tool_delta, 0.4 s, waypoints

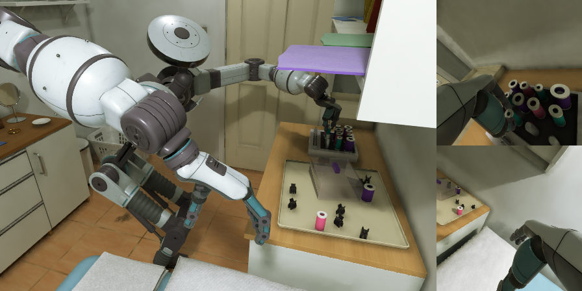R 12 411 455, 0 100 0, 98 0 -20, 119, tips 21 -14 152, 30 130 154, 6 130 155. L 560 598 1380, 2 100 2, -84 3 -55, 7, tips 22 -38 153, 24 -77 155, 9 -55 79. Base. Camera 701, 0 45 89, 100 0 0

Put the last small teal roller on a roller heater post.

R500500500 L500500508500500500503t500503500i500497500m500500500 B500500500
